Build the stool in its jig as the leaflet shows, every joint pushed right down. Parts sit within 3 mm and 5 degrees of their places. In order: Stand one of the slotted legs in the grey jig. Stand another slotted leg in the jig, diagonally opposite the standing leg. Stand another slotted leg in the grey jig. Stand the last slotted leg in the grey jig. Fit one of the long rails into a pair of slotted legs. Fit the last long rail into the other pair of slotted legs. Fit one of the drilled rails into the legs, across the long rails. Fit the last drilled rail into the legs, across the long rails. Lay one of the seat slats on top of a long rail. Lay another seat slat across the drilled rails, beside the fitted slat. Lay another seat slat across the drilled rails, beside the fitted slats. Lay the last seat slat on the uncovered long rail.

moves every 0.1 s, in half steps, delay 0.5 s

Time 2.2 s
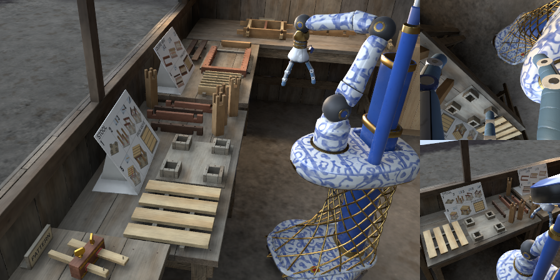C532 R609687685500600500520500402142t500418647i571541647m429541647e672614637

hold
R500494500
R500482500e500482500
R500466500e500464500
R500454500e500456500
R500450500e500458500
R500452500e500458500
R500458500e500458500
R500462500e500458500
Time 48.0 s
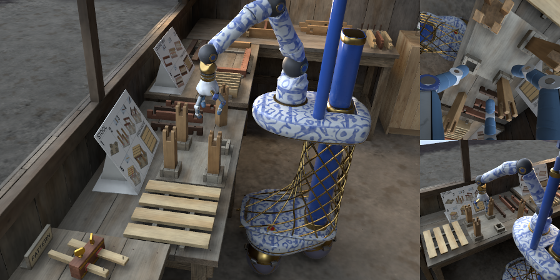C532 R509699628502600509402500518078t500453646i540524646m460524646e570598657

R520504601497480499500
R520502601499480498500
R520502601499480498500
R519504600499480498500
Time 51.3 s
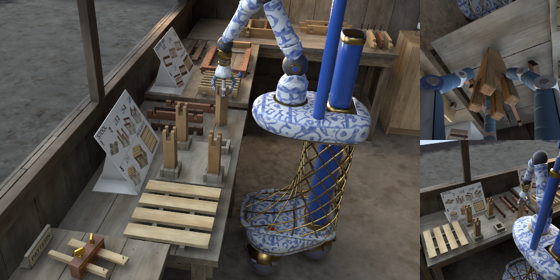C532 R529725723501600500412500452057t500463645i531518645m469518645e566596695

Rt500507500m500501500
Rt500503499i496498499m504498499
Rt500508498i485492496m514492496
Rt500503500i495498499m500500501
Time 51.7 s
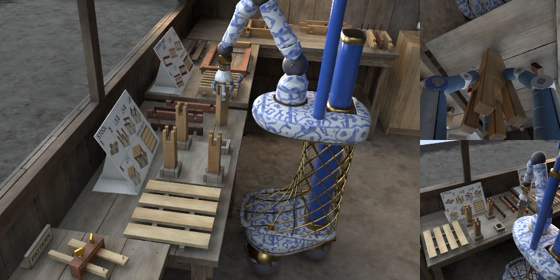C532 R529730723500600500412500452048t500471645i530515645m470515645e563598697

Rt500503501i500501500m499501500
Rt500503499i492497498m508497498
Rt500509496i483491494m519490493
Rt500514494i476487490m525486490
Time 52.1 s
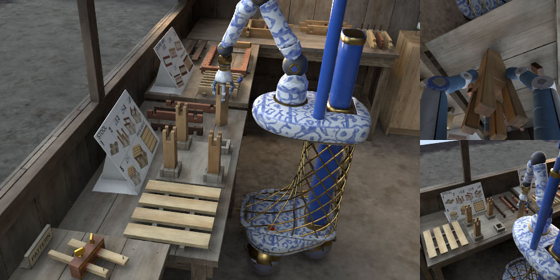C532 R529730723500600500412500452053t500470646i532518647m469518646e563598697

Rm524488490
hold
Ri477491491m523491491
hold
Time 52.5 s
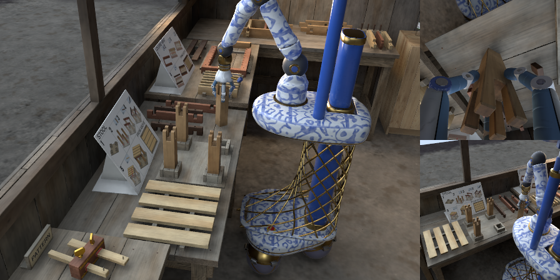C532 R529730723500600500412500452049t500472646i530517647m469517647e563598696

Rm524491491
hold
hold
R500498500i476492490
hold
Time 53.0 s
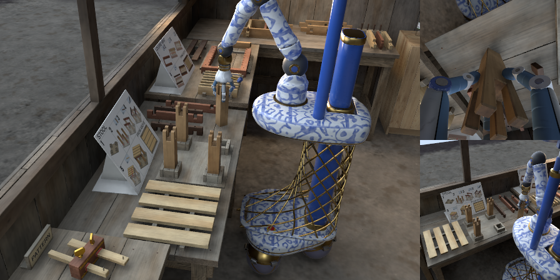C532 R529730723500600500412500452044t500474645i529514646m471515646e563598697

hold
R499478498500498500500m525492490
R498460492500496500500
R499450465500486500500
R499448438498476501500t500511495i475492490
R497456421498470501500
R498468410500466500500
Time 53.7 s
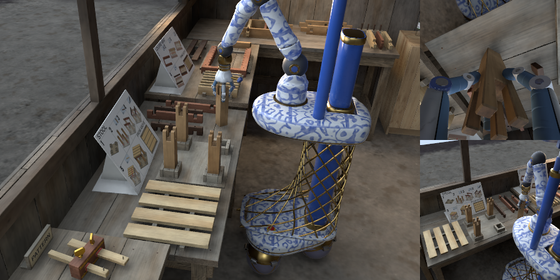C532 R529730723500600500412500452044t500475645i529515646m471515646e563598696

R497476406500464500500i475493490m525492490
R497478408497464499500
R498478410497464499500
R497478408498464501500
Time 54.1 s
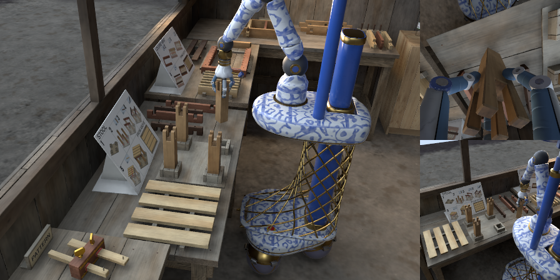C532 R529720716500600500418500443044t500475645i529515646m471515646e572593691

R497478406498464501500
R497478408497464499500
R498482410497464499500
R497490412498466501500t500509496i475493490m525493490
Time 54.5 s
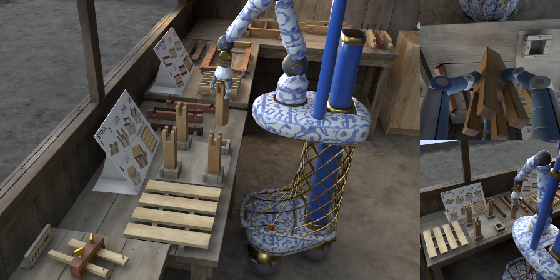C532 R528714696500600500436500423044t500475645i529515646m471515646e580590685

R498506428498472501500
R500522449497480499500
R499530474498490501500
R500528491
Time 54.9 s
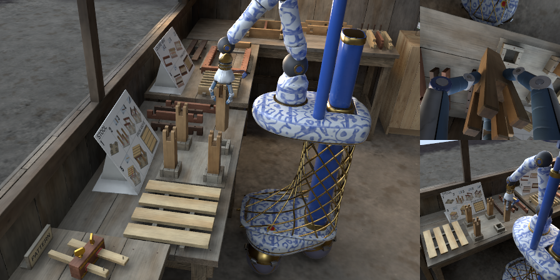C532 R527709675500600500460500408044t500475645i528515646m471515646e583589681

R502514499
hold
hold
R500498500t500508497i475494490m526494490
